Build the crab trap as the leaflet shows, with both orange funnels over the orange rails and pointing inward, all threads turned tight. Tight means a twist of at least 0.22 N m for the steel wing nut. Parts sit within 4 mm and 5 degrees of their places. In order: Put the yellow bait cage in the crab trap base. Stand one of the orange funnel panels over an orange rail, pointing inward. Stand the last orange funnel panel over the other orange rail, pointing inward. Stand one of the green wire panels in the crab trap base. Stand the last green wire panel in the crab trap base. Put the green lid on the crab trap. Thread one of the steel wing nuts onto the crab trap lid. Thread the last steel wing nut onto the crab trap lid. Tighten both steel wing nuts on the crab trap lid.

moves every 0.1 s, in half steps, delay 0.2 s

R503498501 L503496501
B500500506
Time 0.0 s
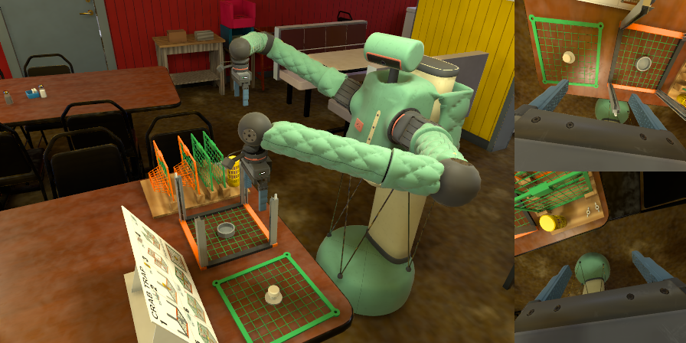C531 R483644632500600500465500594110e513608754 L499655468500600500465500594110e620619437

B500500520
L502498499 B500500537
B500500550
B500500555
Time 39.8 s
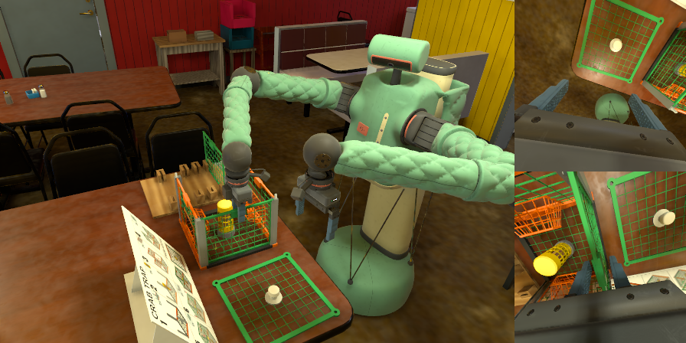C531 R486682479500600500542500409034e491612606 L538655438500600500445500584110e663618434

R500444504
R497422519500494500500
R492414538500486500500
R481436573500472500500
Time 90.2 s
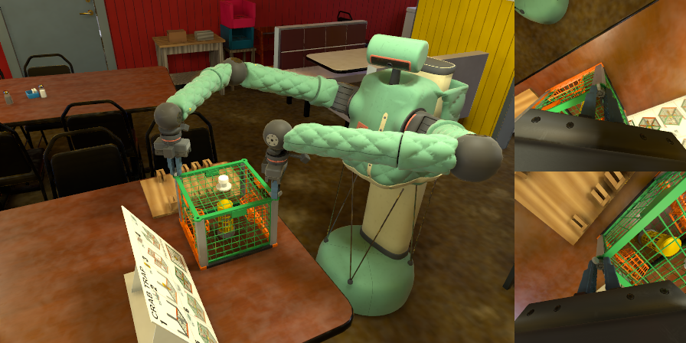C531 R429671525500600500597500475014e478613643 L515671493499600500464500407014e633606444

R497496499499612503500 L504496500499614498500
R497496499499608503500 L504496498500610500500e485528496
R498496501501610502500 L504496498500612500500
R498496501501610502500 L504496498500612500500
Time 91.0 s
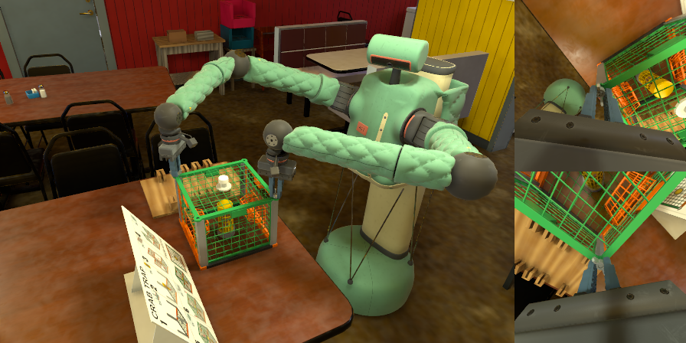C531 R430671525501600500467500406014e481604641 L515671493500600501411500545014e631616441

R498494505500610500500e513486470 L502496499499612498500
R498494505501610502500 L502496499498614501500
R500494504503608501500 L502496499498610501500
R500494504502586499500 L503496501500588500500e487522499
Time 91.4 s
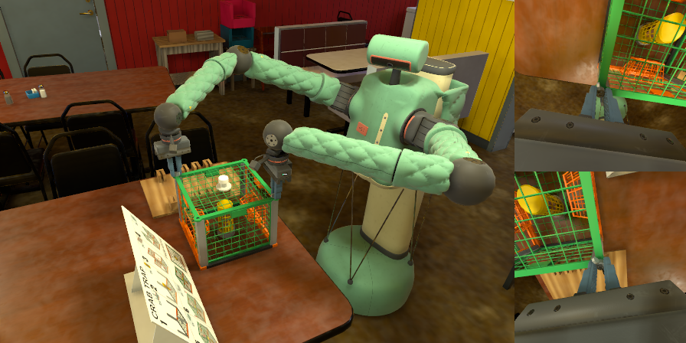C531 R429671524501600499408500461014e483598640 L516671493500600500473500596014e631620440

R501494506500540500500 L503496501500544500500
R501494506500512500500
hold
hold
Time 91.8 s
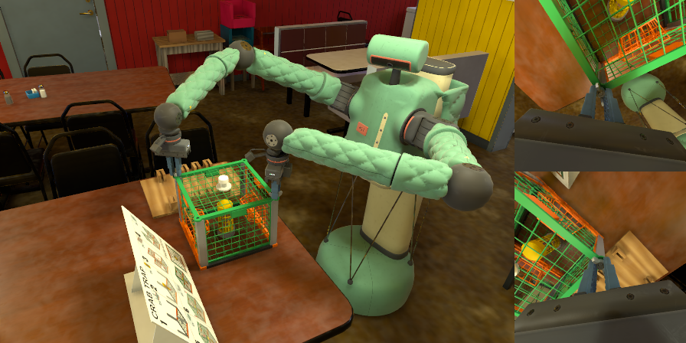C531 R429671524500600499402500518014e486594638 L515671493500600500530500595014e630623440

R500494504500498500536 L503496501500504500520
hold
hold
hold
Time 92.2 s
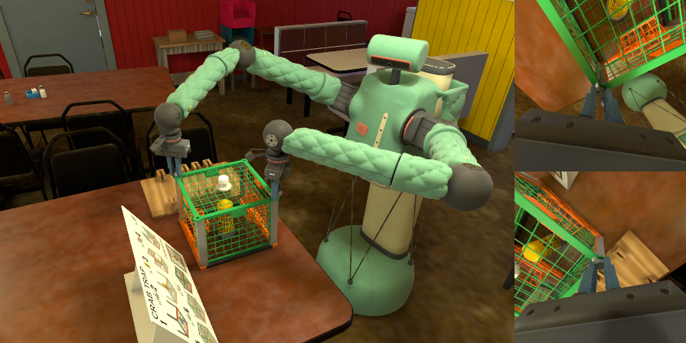C531 R429671525500600499402500519017e486594638 L515671493500600500531500595014e630623440

hold
hold
R501498502500476500500 L500488504
R502498504500430500500 L502470504
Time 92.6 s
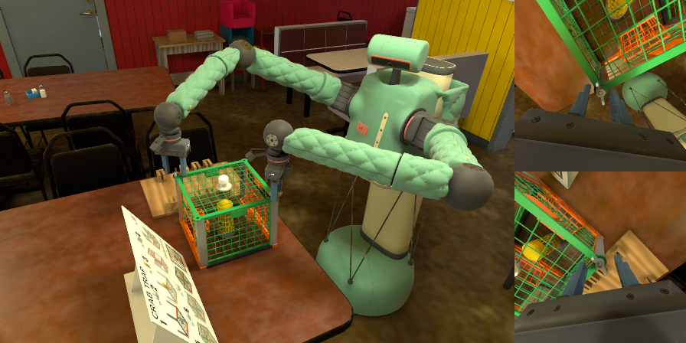C531 R429671525500600500402500519050e486594638 L516671492500600500532500595034e631623440

R502498504500400500500 L504448500
R502496504500392500500 L512432497
R502496504500392500500 L531432487e519482498
R502496504498390501500 L559442470e550484490
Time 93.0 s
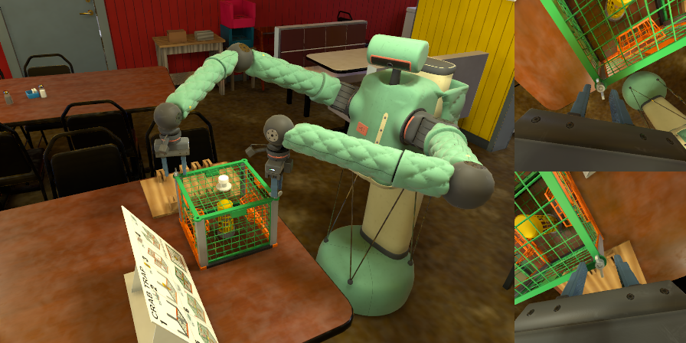C531 R429671525501600500404501473050e484598639 L516665492500600500532500595034e631621440

R503498501498390501500 L571462463
R503498501501388502500e490536482 L571478463
R501498502501392502500 L555492470
R499498503500392500500 L533496481e522522491
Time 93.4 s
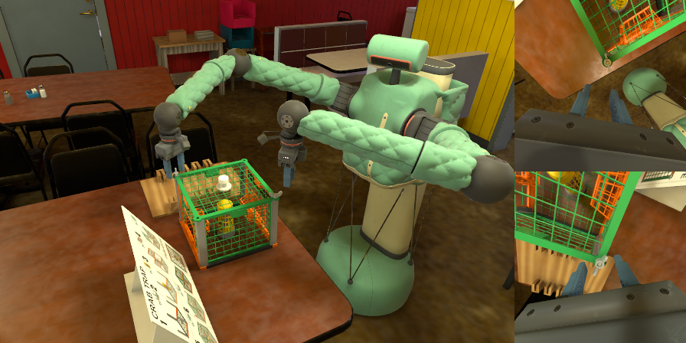C531 R429671525501600500456500410050e481604641 L527654486500600500532500595034e643617438

R498500505500388500500 L518496492e502524495
R500498504498390501500
R502498504500416500460e495526483
R502496504500460500460
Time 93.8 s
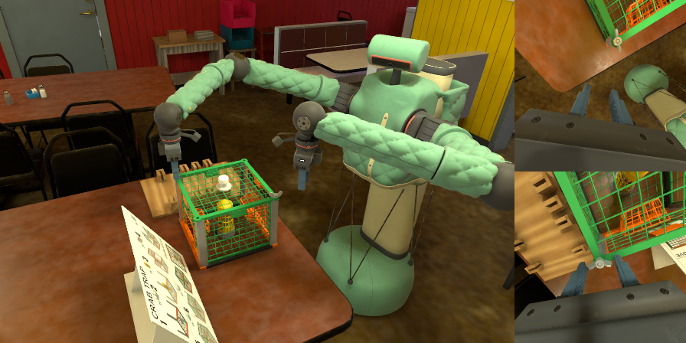C531 R429671525500600501538501407050e479608642 L535653481500600500532500595034e651620435

R503494501500490500460
R503496501500500500460
R502498504500500500478
hold
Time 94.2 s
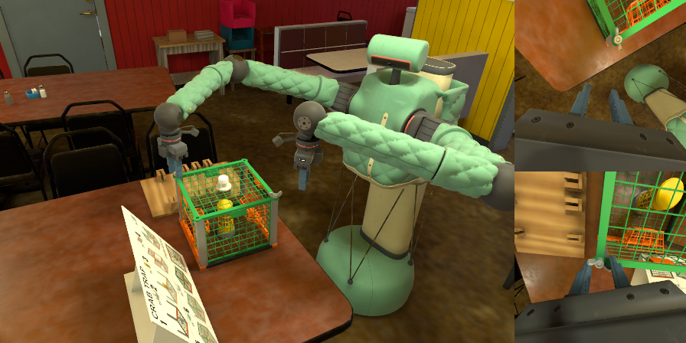C531 R429671524500600501570501429021e479610642 L536653481500600500532500595034e651620435

R503498503499526498500
R503498503499570498500
R503498503500600500500e507494475
R503498501500610500500
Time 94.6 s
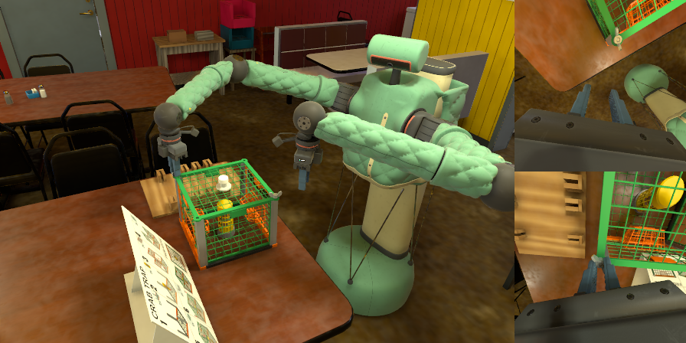C531 R429671525500600501565500424014e479610643 L535653481500600500532500595034e651620435

R503498501500612500500
R503498501500612500500
R503496501500610500500e510490472 L501498502
R503496501500612500500
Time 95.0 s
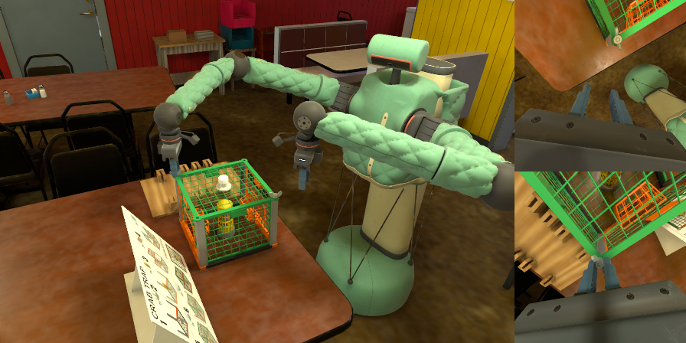C531 R429671525500600500492500400014e480606642 L535653481500600500532500595034e651620435

R502496499500602500500
R502496499498562501500
hold
hold
